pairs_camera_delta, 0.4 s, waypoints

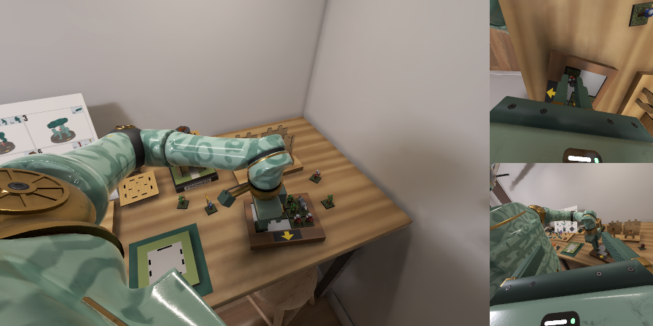R 291 100 162, -86 -30 41, 51 -51 69, 110. L 43 139 541, 2 71 70, -17 -69 70, 14. Base. Head 41 44. Camera 1382, 0 -72 -69

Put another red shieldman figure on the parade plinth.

R: position x=+0 y=+0 z=+0 rotation rx=+0.1 ry=+0.0 rz=+0.0 | L: position x=-3 y=+4 z=-1 grip=-5 | base forward=+0 left=+0 turn_left=+0.0
